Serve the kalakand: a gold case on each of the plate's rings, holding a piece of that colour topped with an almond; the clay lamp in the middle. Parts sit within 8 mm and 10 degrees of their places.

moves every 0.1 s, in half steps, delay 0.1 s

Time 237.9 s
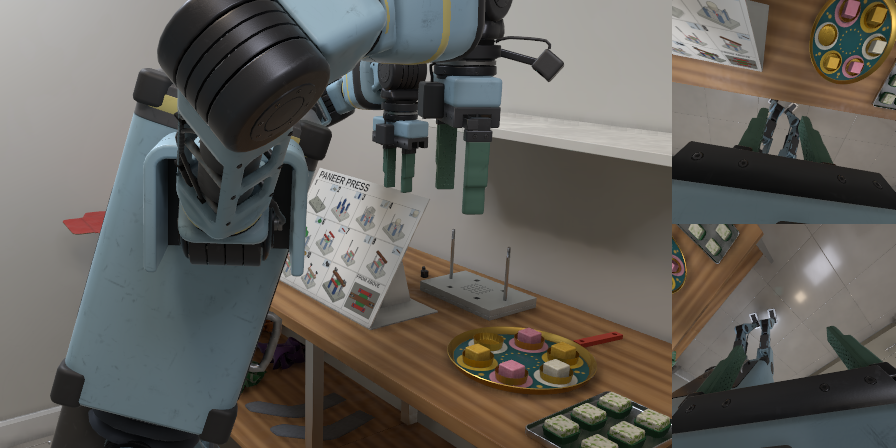C514 R535537444501600500509500400110e485501388 L531566588500600500554500416042e496532654

B500504501
B500505501
B499506502
B499508502
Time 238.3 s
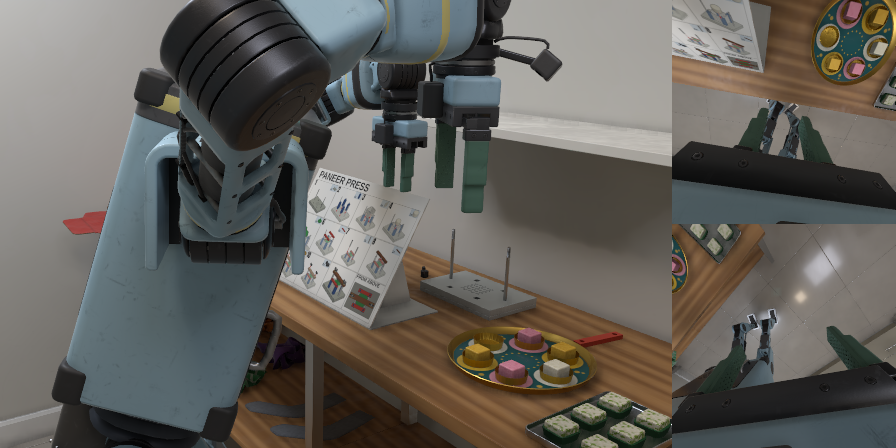C514 R535537446501600500509500400110e485501390 L531566591500600500554500416042e495532656

B499510502
B500512502
B500513503
B499515504
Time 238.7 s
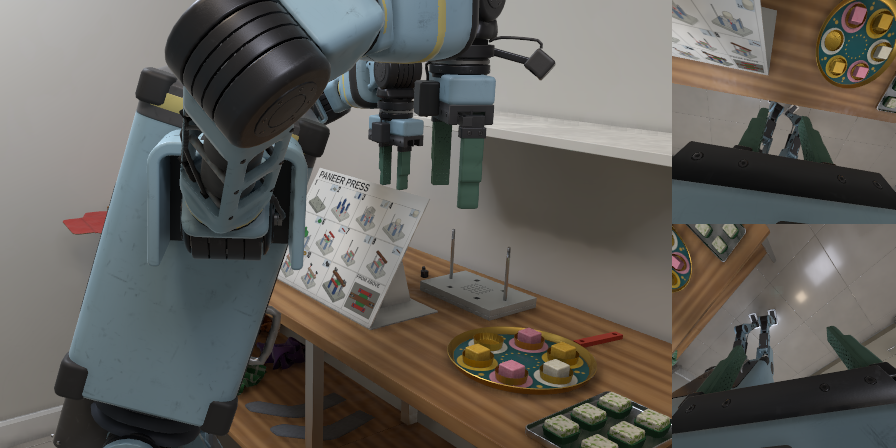C514 R535537452501600500510500400110e485501395 L530566596500600500555500416042e494532661

B499516504
B499518504
B498519504
B498521505
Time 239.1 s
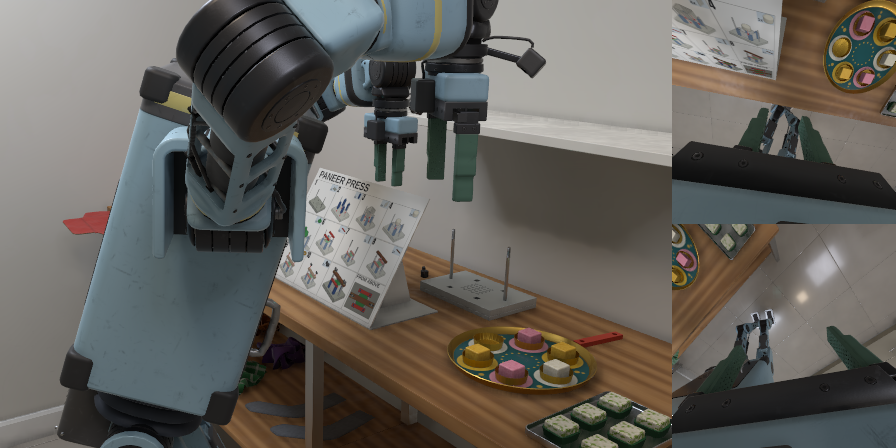C514 R534538460501600500511500401110e485501403 L527566605500600500556500417042e491532670

B499522505
B499524505
B498525506
B498526506
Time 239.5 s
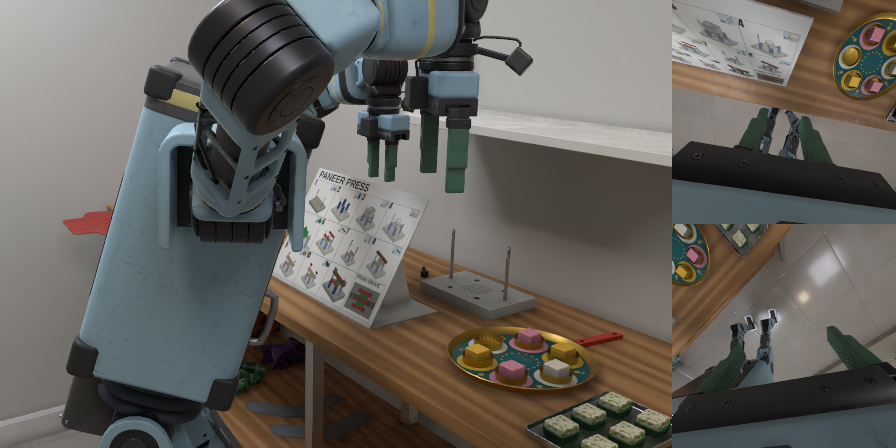C514 R534538472501600500513500401110e485501414 L524566616500600500557500418042e486532680

B498528506
B498529506
B498530507
B498531507
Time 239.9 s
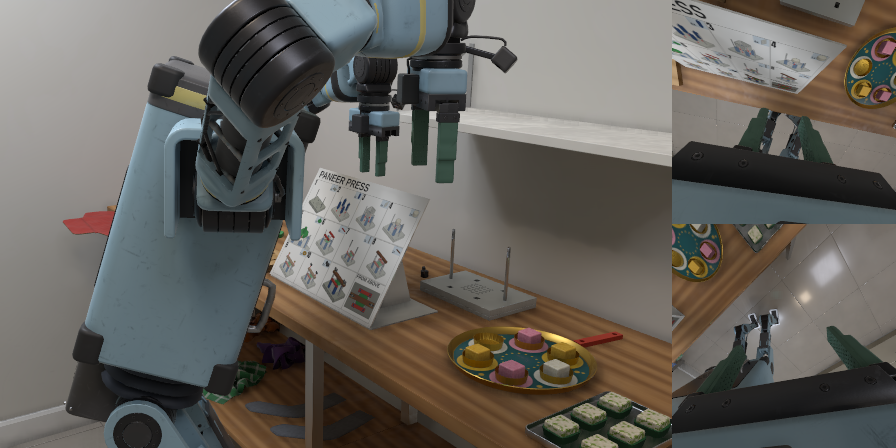C514 R532537486501600500515500401110e485501427 L520566630500600500559500419042e481532694

B498532508
B498533508
B498534508
B498535508
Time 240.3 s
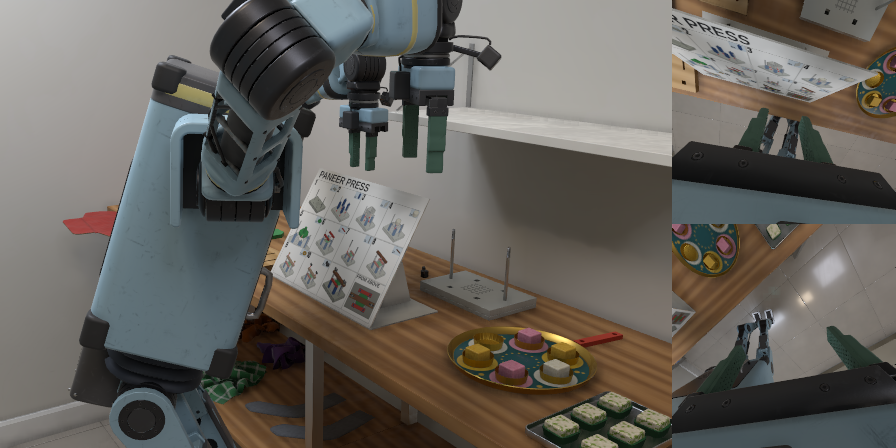C514 R531537503501600500517500401110e485501443 L515566646500600500561500421042e474532709

B498535508
B497537508
B497537508
B497537508
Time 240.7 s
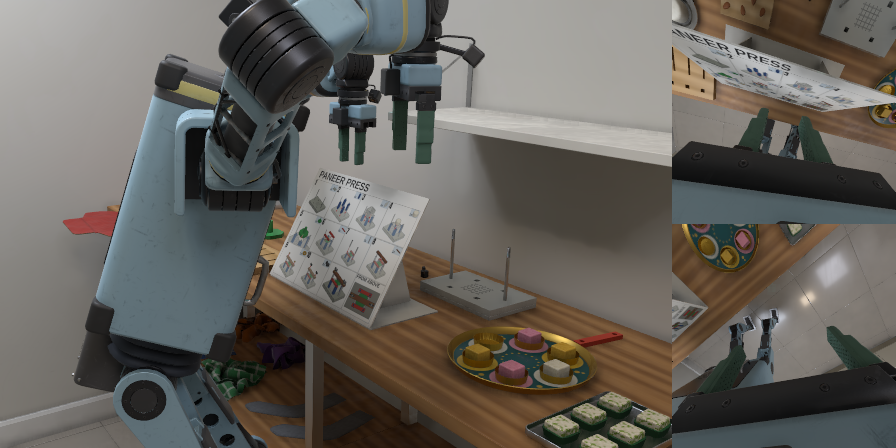C514 R528537523501600500520500402110e484501459 L508566666500600500563500422042e467532725

B498538509
B498539509
B497539509
B497540509
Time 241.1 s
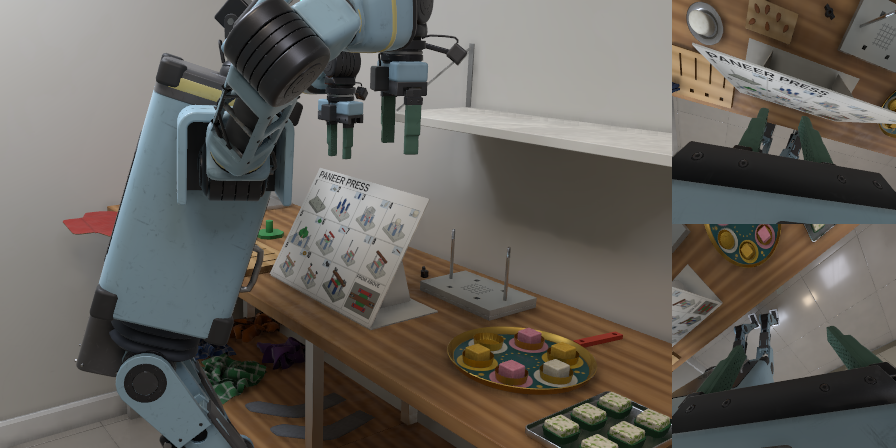C514 R526538539501600500522500403110e483501477 L503566682500600500565500424042e458532742

B497540509
B497540509
B497540509
B498540509
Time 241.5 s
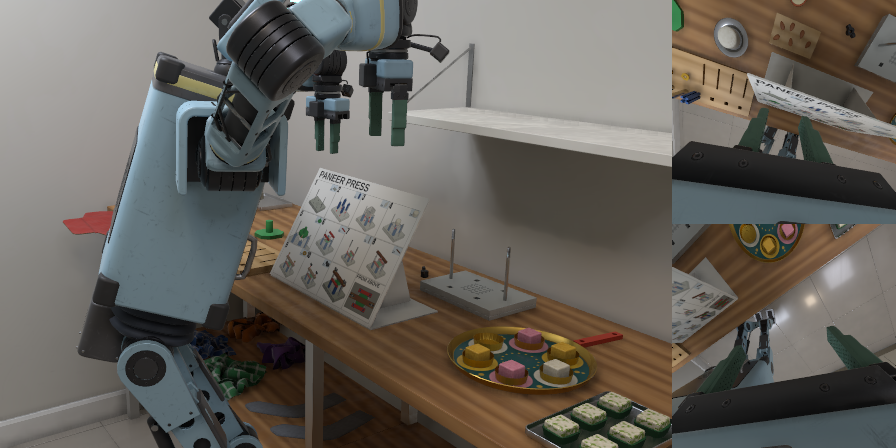C514 R522537559501600500525500403110e481501495 L495566701500600500567500426042e449532760

B498540509
B497540510
B497541510
B497540509
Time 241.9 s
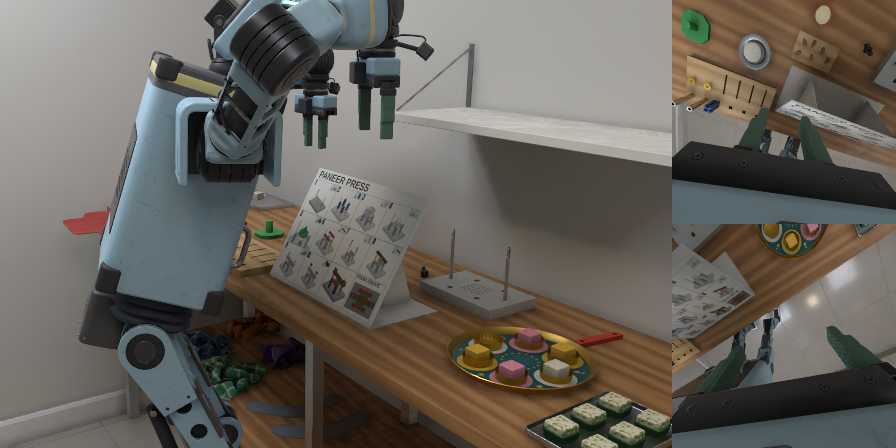C514 R518537579501600500528500404110e479501514 L486566720500600500569500428042e439532777

B497540509
B497539509
B498539509
B498538508
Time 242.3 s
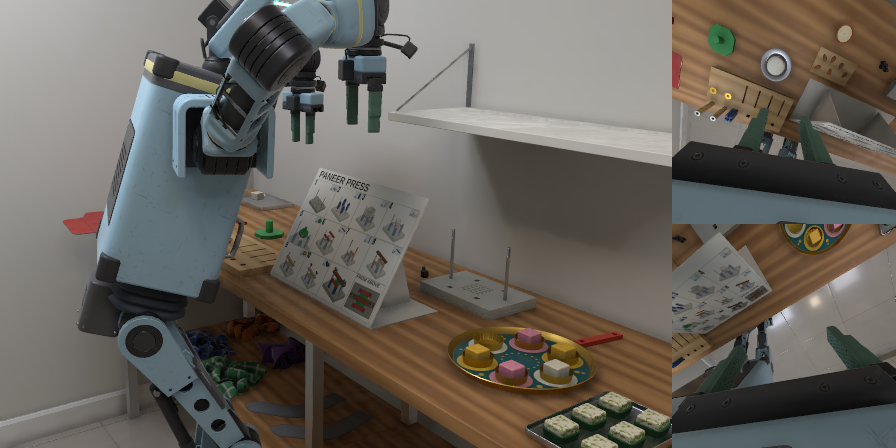C514 R513537600501600500531500405110e476501532 L477566740500600500571500430042e429532794

B497538508
B497537508
B497536509
B498535509
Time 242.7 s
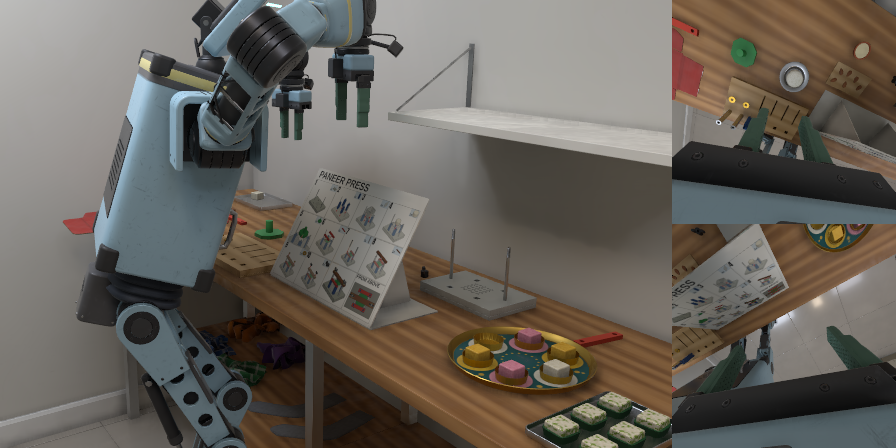C514 R507537618501600500533500406110e473501549 L468566757500600500573500432042e419532810

B498535508
B498535507
B498533507
B498532508
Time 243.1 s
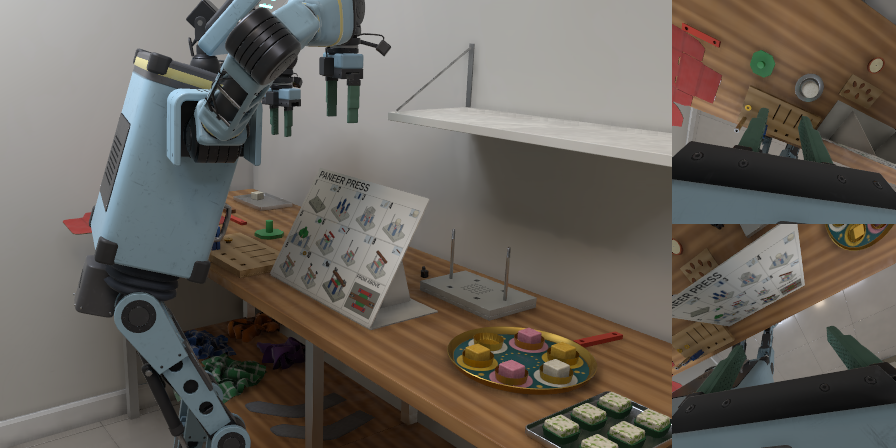C514 R503537632501600500535500406110e470501564 L461566770500600500574500433042e410532824

B498531507
B498530507
B498529507
B498528506
